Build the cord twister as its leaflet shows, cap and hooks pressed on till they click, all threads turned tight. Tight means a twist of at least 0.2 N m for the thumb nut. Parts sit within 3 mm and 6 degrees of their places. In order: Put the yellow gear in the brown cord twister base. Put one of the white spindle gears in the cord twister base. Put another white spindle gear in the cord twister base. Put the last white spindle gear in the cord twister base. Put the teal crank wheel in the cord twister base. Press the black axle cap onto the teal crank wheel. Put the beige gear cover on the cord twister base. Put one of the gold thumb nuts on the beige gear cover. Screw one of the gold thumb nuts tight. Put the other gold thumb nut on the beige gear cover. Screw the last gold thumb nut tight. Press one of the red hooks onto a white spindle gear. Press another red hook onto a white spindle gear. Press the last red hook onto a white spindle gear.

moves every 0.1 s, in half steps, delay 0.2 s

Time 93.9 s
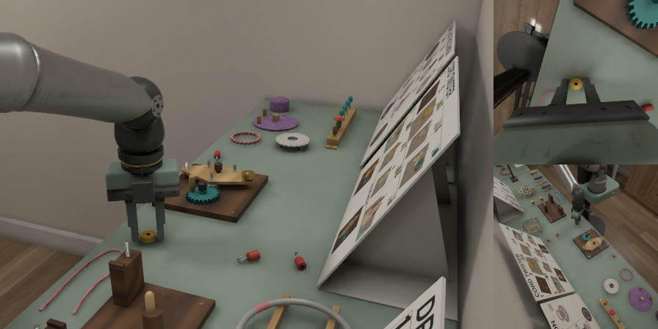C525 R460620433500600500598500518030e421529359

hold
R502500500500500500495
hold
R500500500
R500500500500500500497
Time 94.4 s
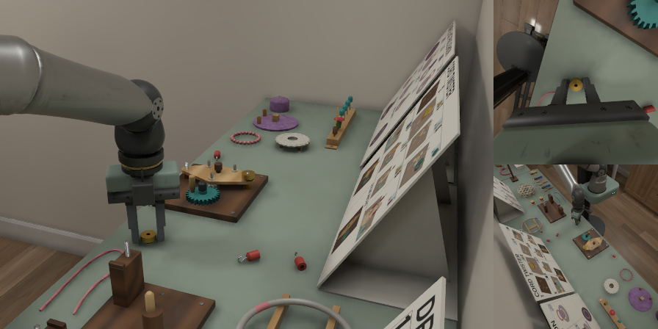C525 R460621433500600500598500518025e421529359

hold
R500500500500500500490
hold
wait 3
R502476510500494500500
R504456526500482500500
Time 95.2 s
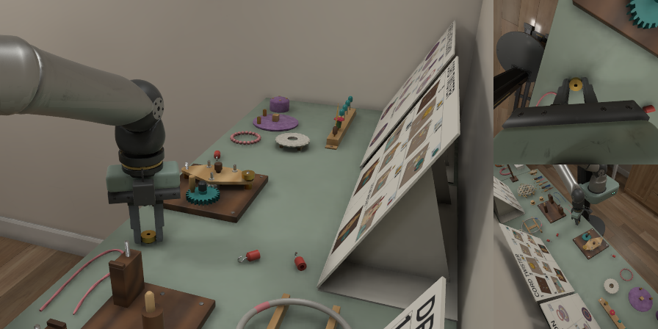C525 R460621433500600500598500518024e421529359

R508460554500464500500
R515474577500446500500e545520545
R518480588500438500500e555528555
R518482588500438500500e551524562
R516482591500438500500e548524567
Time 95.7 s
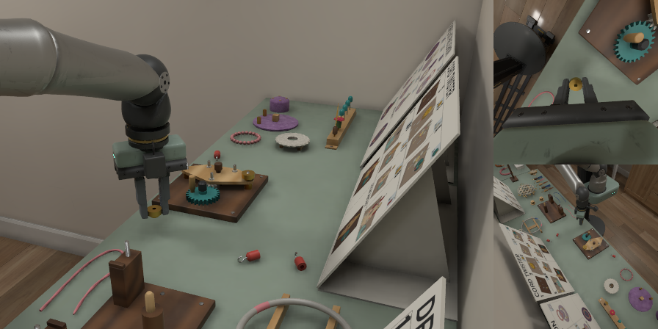C525 R463613446500600500587500549024e429531368

R516480589500438500500e544524568
R518480588500438500500e539522571
R518482588502440500500e535522574
R518484588502440500500e531524575
R517488582500442498500e525522574
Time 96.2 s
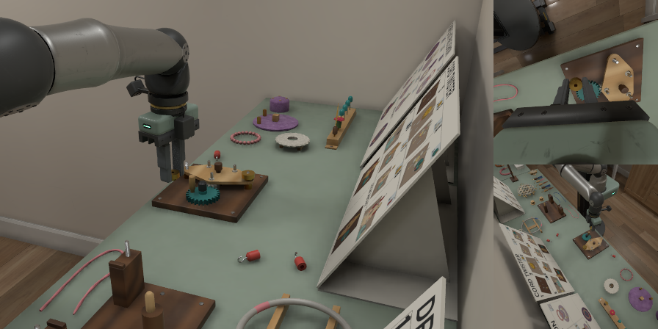C525 R467607471499600499545501589024e441537388

R511504557500458498500
R505516530500478500500
R503514512500492500500
R501506504
hold
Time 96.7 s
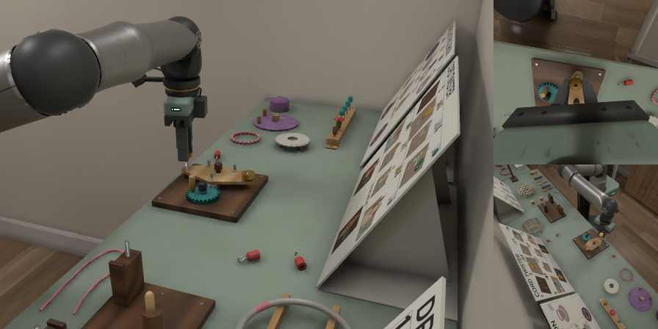C525 R470608487500600499508501600024e445542401

hold
hold
R500504500
R500508500
R500510500
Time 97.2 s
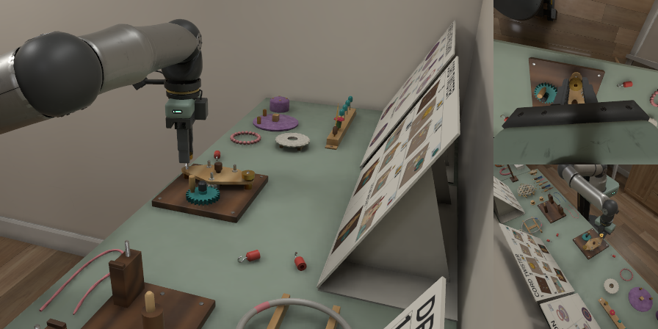C525 R470608487500600499508501600024e445542401

R500510500
R500510500
R500510500
R500508500
R500506500
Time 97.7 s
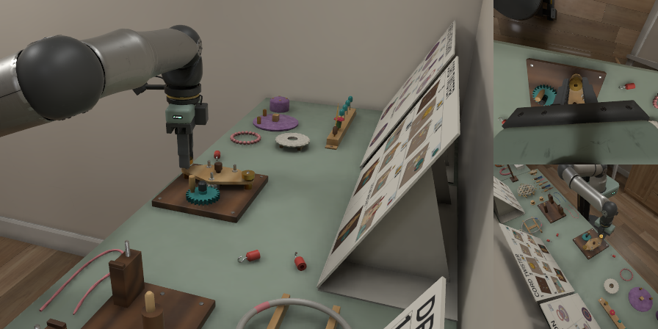C525 R470611487500600499508501600024e446543401

R500504500
hold
hold
R500502500500548500500
R500502500500596500500e493480504
R500502498500614500500
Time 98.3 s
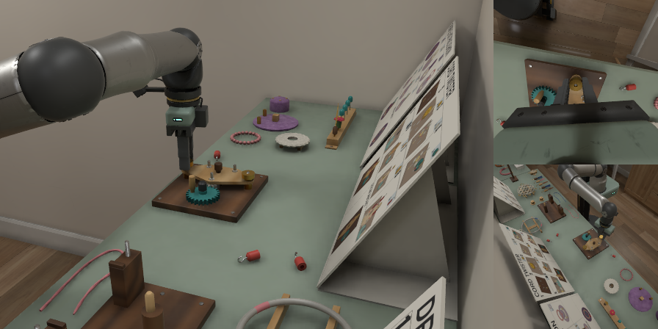C525 R470612487500600499513501599024e445542401

R500502498500616500500
R500502498500614498500e488470509
R500502498500614498500
R500502498500616500500
R500502498500616500500
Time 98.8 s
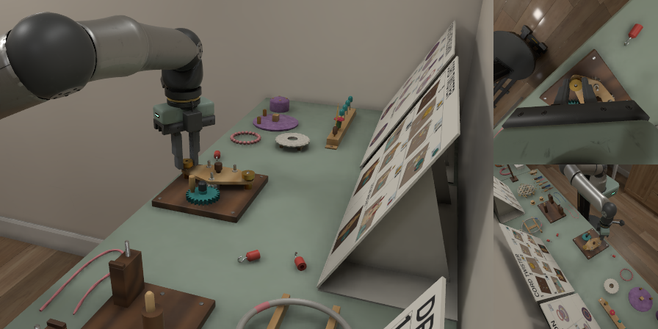C525 R471612487500600500593500536023e442535403

R500502498500614500500e485470514
R498502498498614500500
R498502498498616500500
R498502498500616500500
R498502498500614500500e482470518
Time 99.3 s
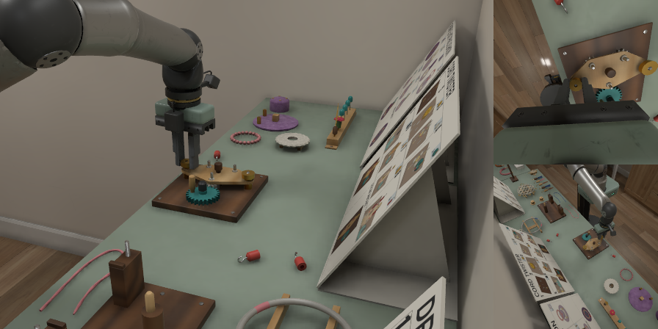C525 R471612487500600500575500433023e437525408

R498502498498614500500
R498502498498614500500
R496502499500614500500
R496502499500614500500e479474525
R496502501498616500500
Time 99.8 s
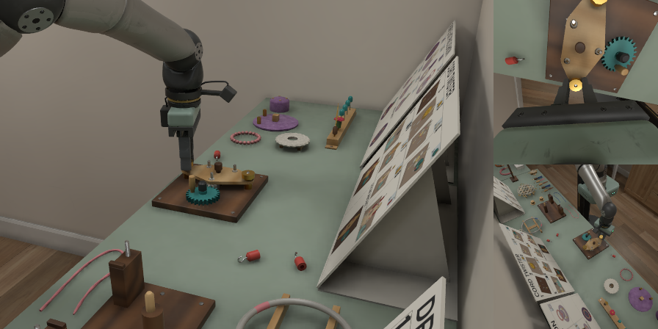C525 R471612487500600500475500403023e431517414

R498502500498616500500
R498502500500614500500
R498502500500614500500
R498502500500606500500
R498502500500566500500e491494514
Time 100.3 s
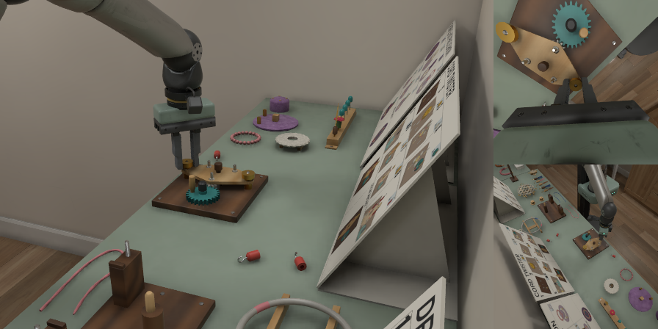C525 R471612487500600500402500478023e425510422

R498502500500524500500
hold
hold
R500500500500500500500
hold
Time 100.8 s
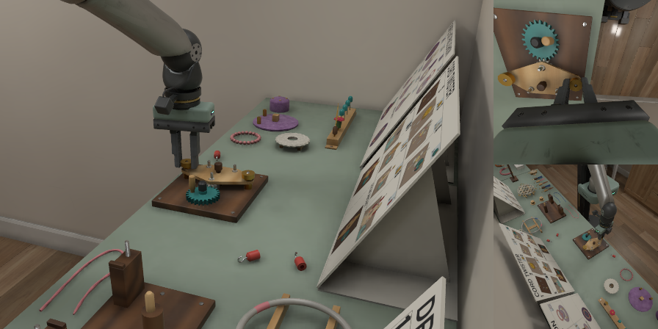C525 R471612487500600500402500519023e423509424

hold
hold
R500500500500500500510
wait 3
R500500500500496500500
R500500500500460500500
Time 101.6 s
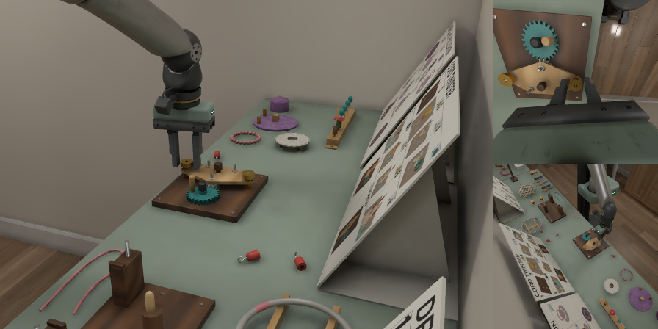C525 R471612487500600500402500520033e423509424

R500502500500416500500
R500502500500394500500
R500502500500390500500
R500500500500390500500e526526470
R500500502500388500500
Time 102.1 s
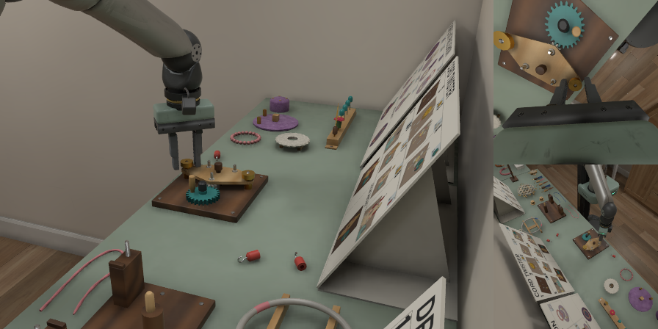C525 R470612487500600500414500448033e427512419

R500500500500388500500
R500500500500390500500
R500502500500390500500
R500500500500390500500e525534476
R500500500500390500500
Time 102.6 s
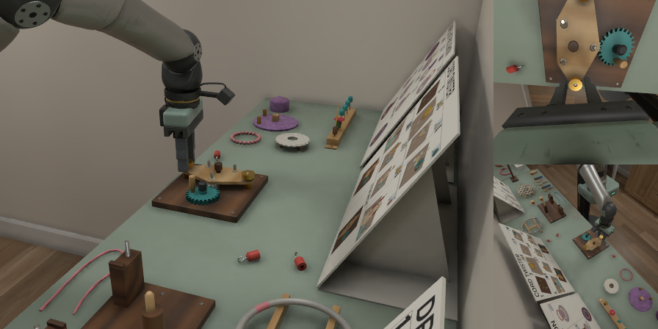C525 R471612487500600500503500400033e433520412

R500500500500390500500
R498500500500388500500
R500502500498390500500e520538481
R500502500498390500500
R500500500500390502500
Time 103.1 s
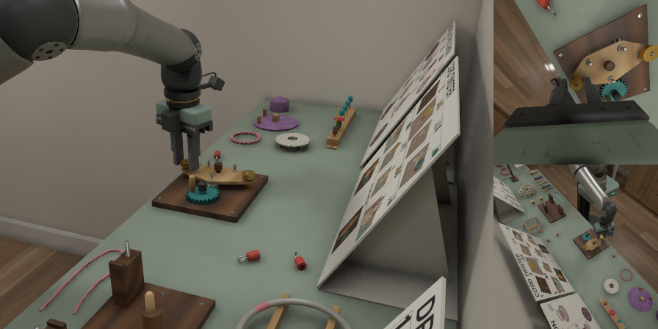C525 R470612487500600500589499454033e439529406

R500500500500388502500
R502502500500388500500
R500500500500390500500e516534488
R500500500500390500500
R500502500500390500500
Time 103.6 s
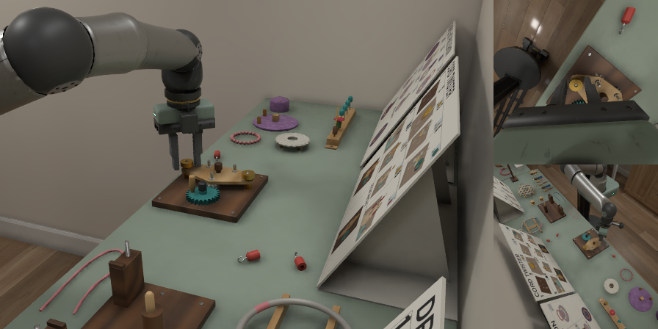C525 R470612487500600500584500554033e443538402

R500500500500390500500
R500500500500390502500e511532493
R500500500498390500500
R500500500500388500500
R498500500500392500500e509528496
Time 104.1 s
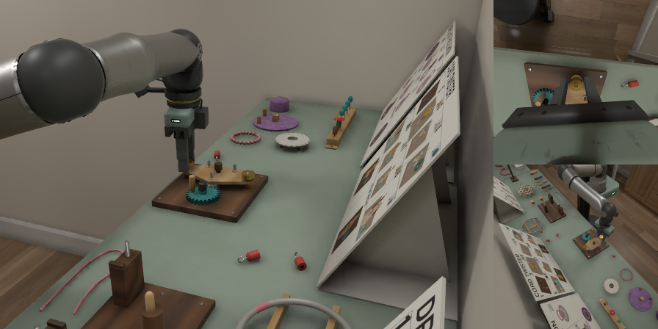C525 R471612487500600500494500600033e446545400

R500502500500428500500
R500500502500472500500
R500500500
R500500500
R500500500500500500482
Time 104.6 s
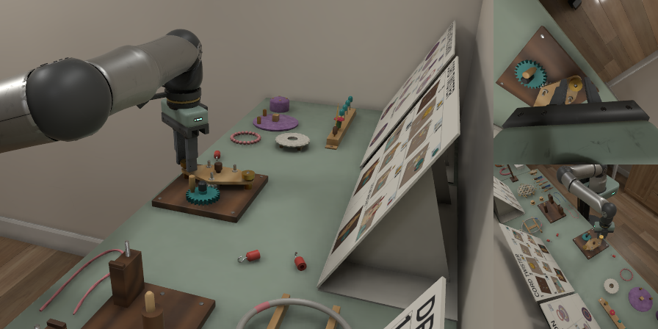C525 R470612487500600500443500583033e447549399

hold
hold
hold
R500500500500504500500
R500500500500538500500
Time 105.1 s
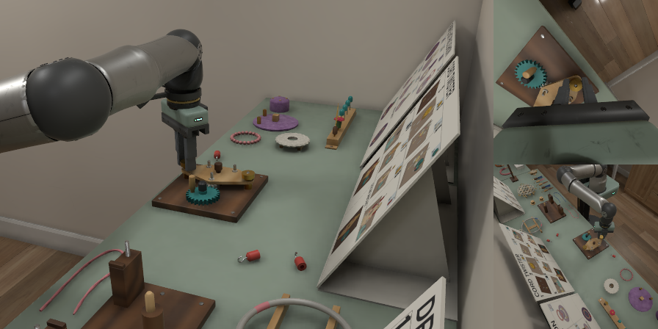C525 R471612487500600500443500582023e447549399

R500500500500582500500
R500500500500606500500e493478506
R500500500500610500500
R500500500500610500500
R500500500498612500500e490470508
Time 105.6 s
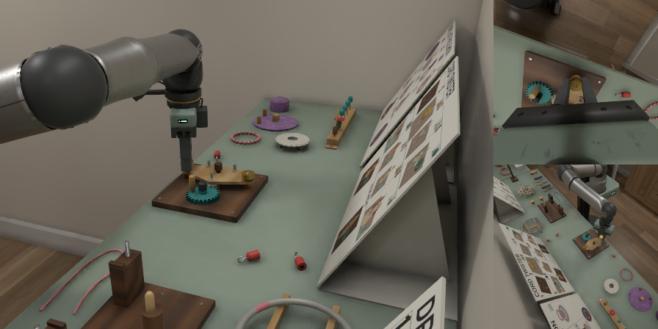C525 R470612487500600500513500599023e446544400

R500500500500612500500
R500500498500612500500e489472507
R500500498498612500500
R500500498500610500500
R500500498500610500500e486470511
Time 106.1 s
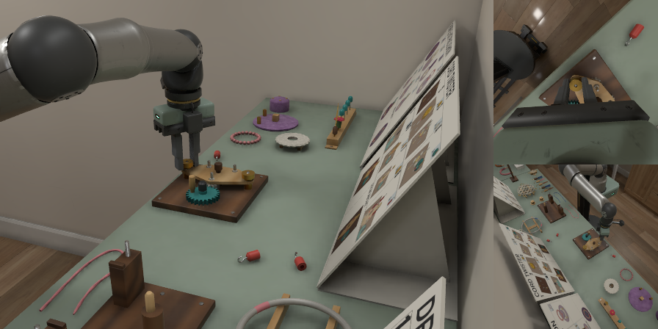C525 R471612487500600500593500537023e443536403

R500500498498610500500
R498500498498612500500e485470516
R498500498498612500500
R498500498498610500500
R498500498498610500500
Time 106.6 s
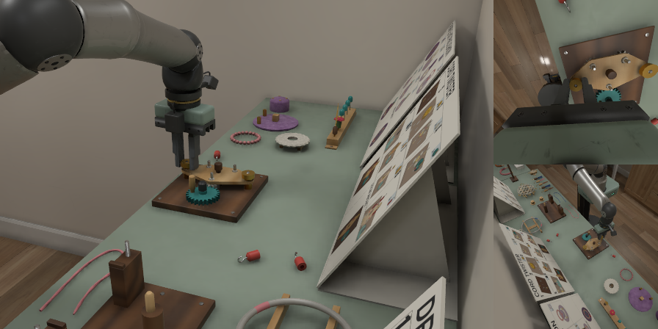C525 R471612487500600500578500437023e438527406

R498500498498612500500e482472518
R498500498500612500500
R498500498500610500500
R498500498498610500500
R498500500498612500500
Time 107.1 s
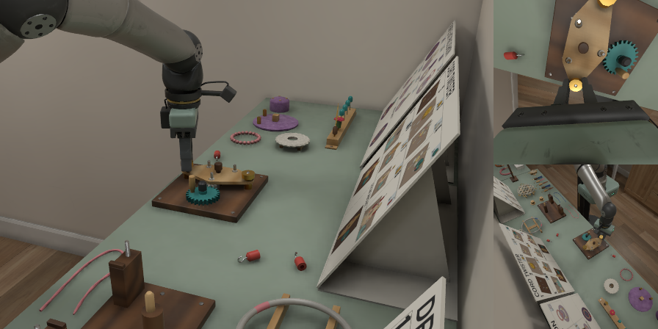C525 R471612487500600500483500401023e433519412

R498500500500612500500e479476525
R498500500500610500500
R498500500500610500500
R498500500500610500500
R498500500500608500500
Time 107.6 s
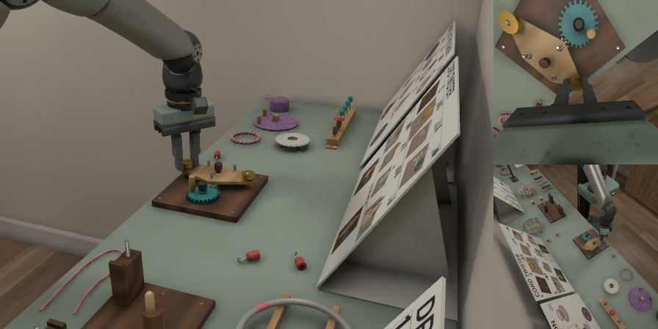C525 R471612487500600500406500467023e426512420

R498500500500574500500
hold
R498500500500504500500
hold
R498500500500500500510
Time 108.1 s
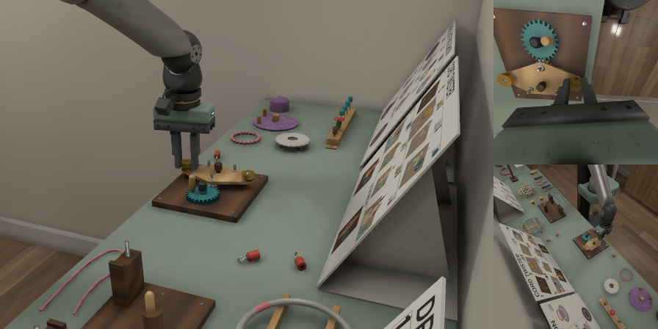C525 R471612487500600500402500520023e423509424

hold
hold
hold
R502500500500496500500
R502500500500462500500e515510484
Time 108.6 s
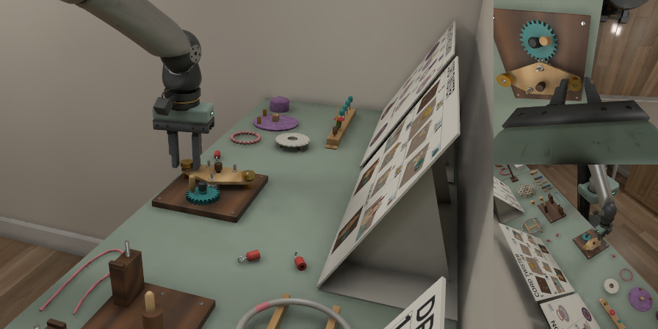C525 R470612487500600500402500520033e423509424

R500500500500418500500
R500500500500394500500
R498500500500390502500
R502500500500390500500
R502500500500388500500e524528470
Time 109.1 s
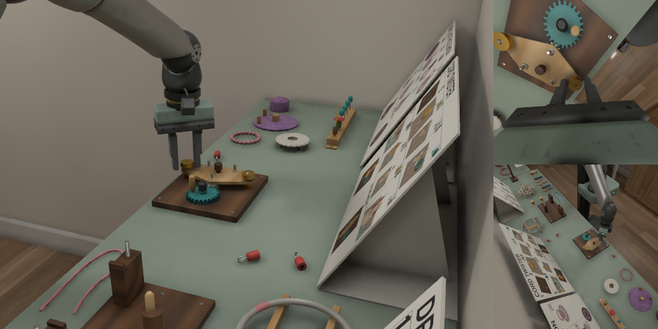C525 R470612487500600500414500450033e428513418

R498500500500388500500
R500502500500390500500
R500500500500390500500
R500500500500390500500e525534474
R500500500500390500500
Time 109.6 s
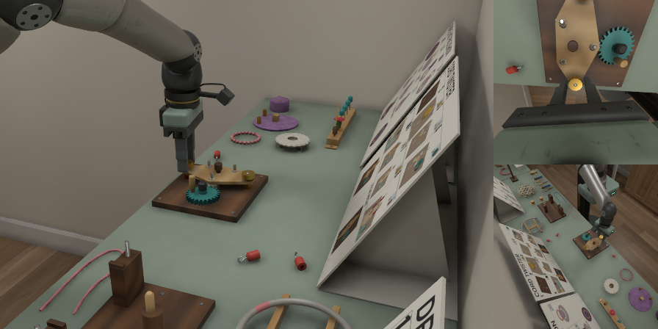C525 R470612487500600500501500400033e434520411

R500502500500390500500
R500500500500388500500
R500500500500388500500
R500500500500390502500e519536483
R500500500500390502500
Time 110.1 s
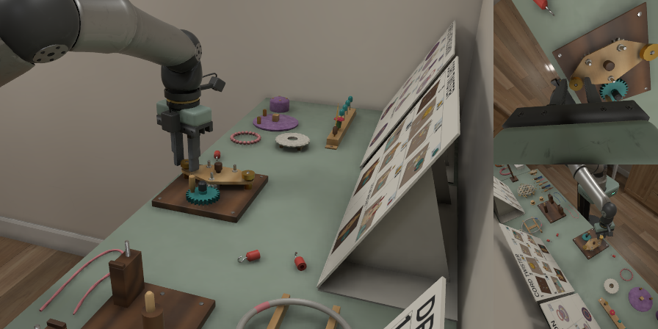C525 R470612487500600500588500453033e439529406

R502502500500390500500
R500502500500390500500e516534488
R500500500500390500500
R500500500500390500500
R498500500500390500500e513532493
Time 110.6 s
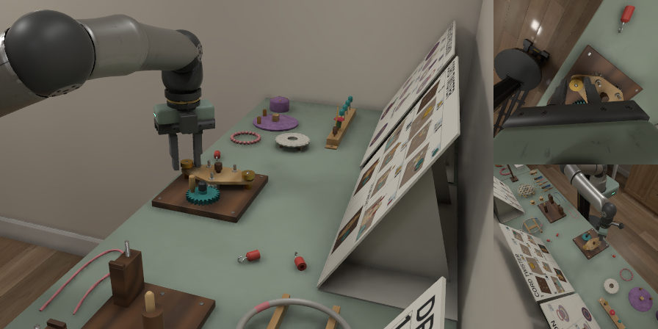C525 R471612487500600500585500553033e444538402

R500502500500388500500
R500500500500388500500
R500500500498390500500e510530498
R500500500498390500500
R500500500500392500500
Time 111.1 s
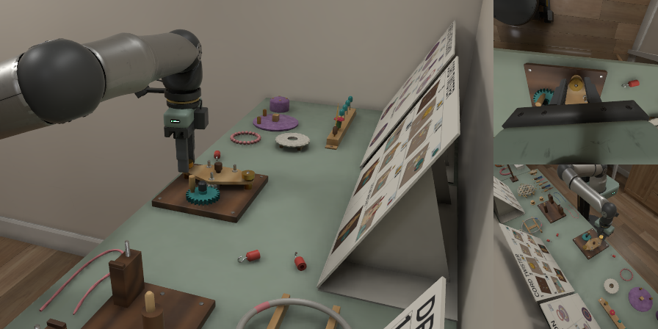C525 R470612487500600500495500600033e446546400

R500500500500426500500
R500502500500472500500
hold
hold
R500500500500500500482
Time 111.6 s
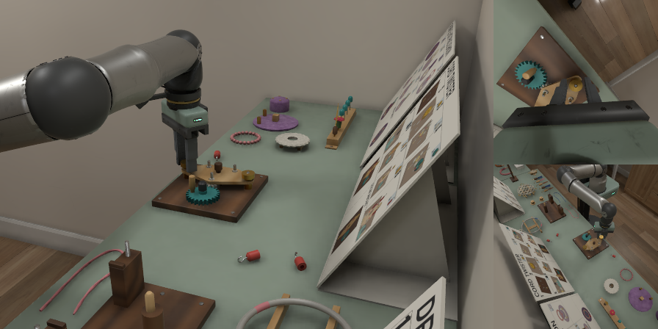C525 R470612487500600500445500583033e447549399

hold
hold
hold
R500500500500504500500
R500500500500538500500
R500500500500582500500e497486503
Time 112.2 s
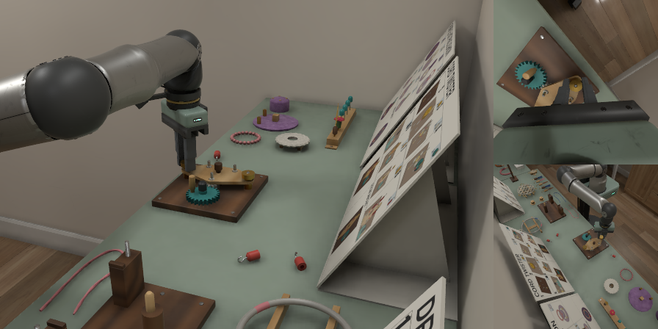C525 R470612487500600500446500584023e447549399

R500500500500606500500
R500500500500612500500
R500500500500612500500e491476506
R500500500500610500500
R500500500500610500500
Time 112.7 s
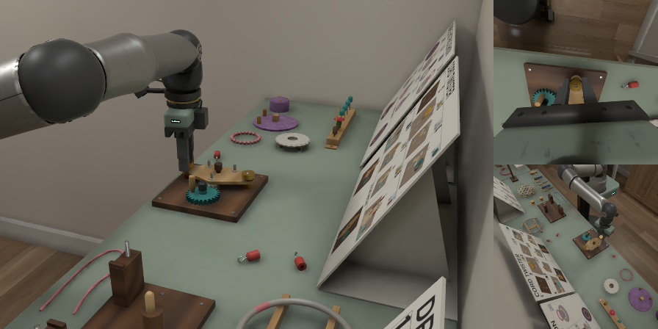C525 R470612487500600500535500594023e445543401

R500500498500612500500e489472507
R500500498500612500500
R500500498500612500500
R500500498500612500500e486468511
R500500498500610500500
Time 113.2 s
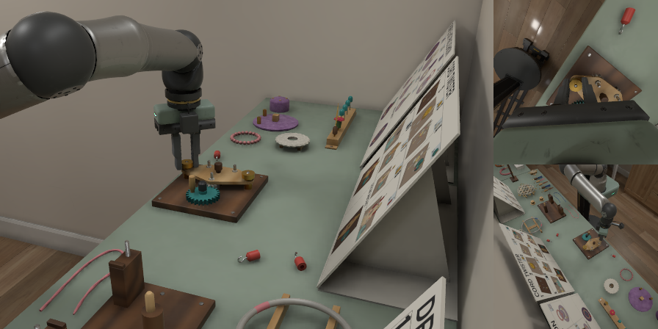C525 R471613487500600500599500515023e442535403

R500500498498610500500
R498500498498612500500e485470516
R498500498498612500500
R498500498498610500500
R498500498498610500500
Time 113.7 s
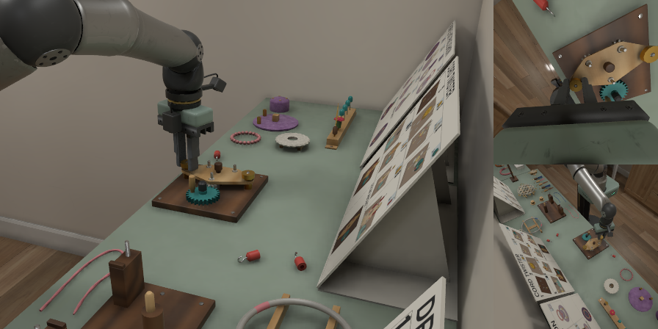C525 R471613487500600500561500421023e438526407

R498500498498612500500e480470521
R498500498498612500500
R496500499498612500500
R496500501498610500500
R496500501498610500500e479476525
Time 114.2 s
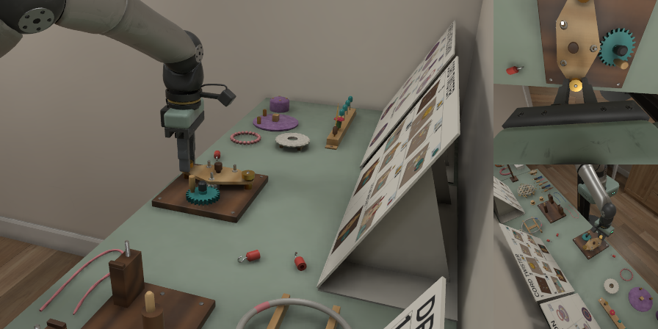C525 R471613487500600500461500408023e432518413

R498500500498610500500
R498500500498610500500
R498500500500612500500
R498500500500608500500
R498500502500572500500
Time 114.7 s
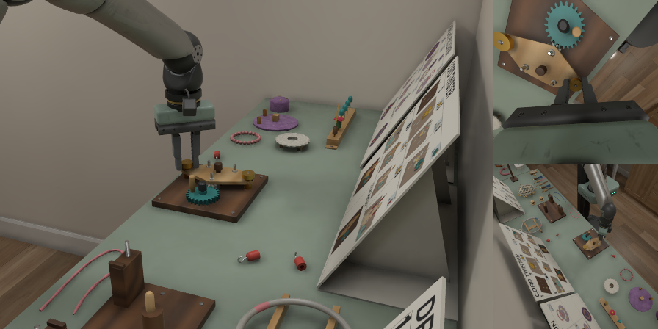C525 R471613487500600500401500489023e426511421

R498500502500528500500
hold
hold
R498500500500500500510
hold
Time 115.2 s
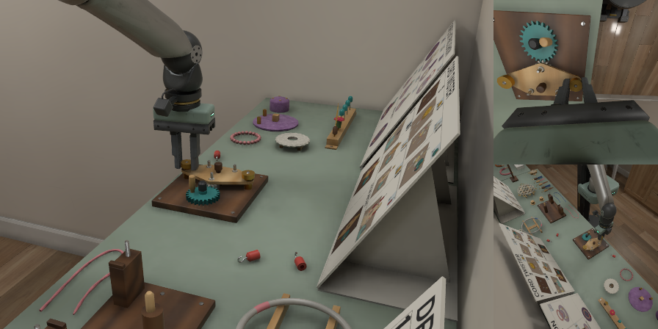C525 R471613487500600500402500522023e423509424

hold
R502500500
R502500500500480500500e508508492
R500500500500438500500
R500500500500404500500
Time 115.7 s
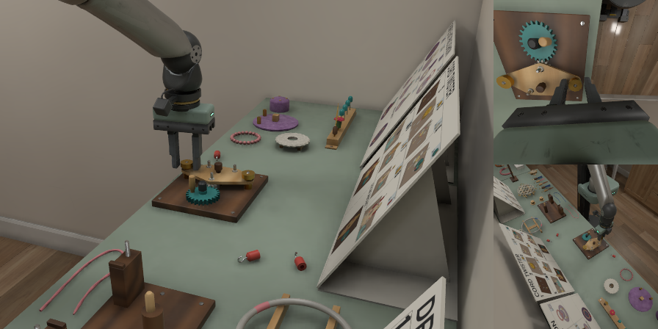C525 R470613487500600500401500516033e424510423

R500500500500390500500
R500500500500388500500e526526470
R500500500500390500500
R502500500500390500500
R500500500500390500500
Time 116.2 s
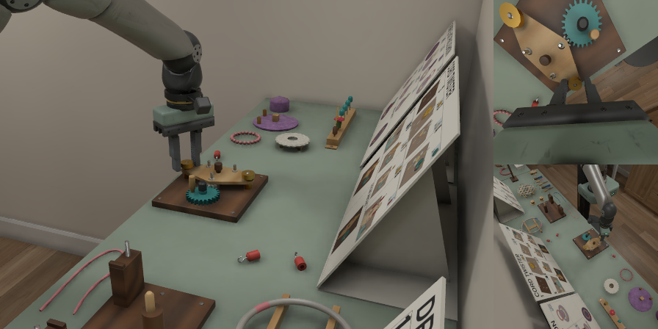C525 R470613487500600500432500426033e430515416

R500502500500390500500e525532474
R500502500500390500500
R500500500500390500500
R500500500500388500500
R500500500500390500500e522534479
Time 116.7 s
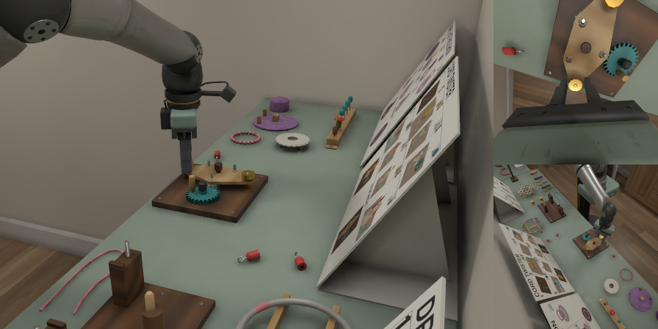C525 R470613487500600500531500405033e436523409

R500500500500390502500
R500500500500390502500
R500502500500390500500
R500500500500390500500e515534486
R500500500500388500500
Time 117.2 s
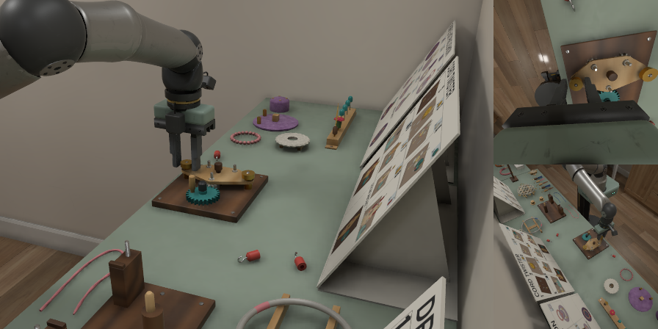C525 R471613487500600500598500480033e441532404

R500500500500388500500
R500500500500390500500
R500502500500390502500e514536491
R500502500500390502500
R500500500500390500500
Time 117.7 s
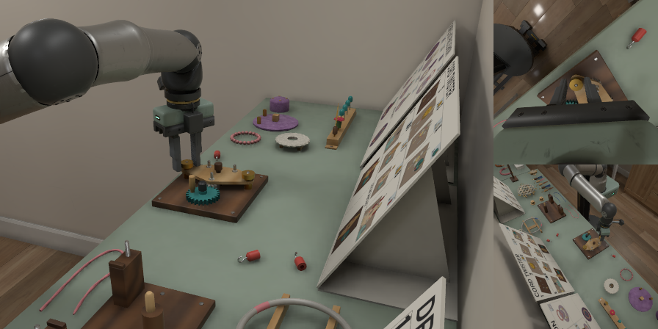C525 R470613487500600500565500576033e445541401

R498498500500388500500e509526496
R500502500500388500500
R502502500500390500500
R500500500500408500500e506522499
R500500500500450500500
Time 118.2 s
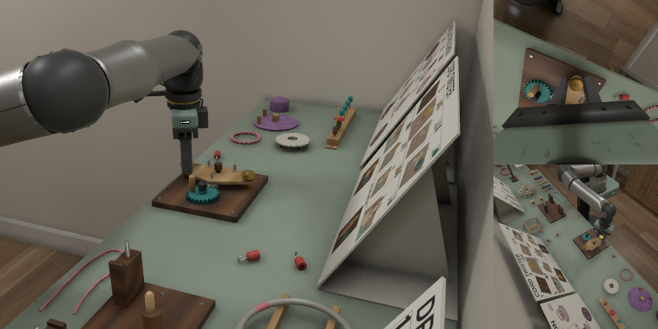C525 R470613487500600500466500594033e447548399

hold
hold
hold
R500500502500500500482
hold
R500500500
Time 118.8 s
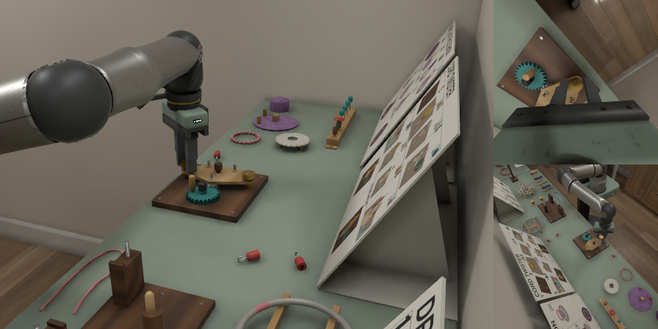C525 R471613487500600500446500584033e447550399

hold
R500500500500518500500
R500500500500564500500
R500500500500602500500e495480503
R500500500500614500500
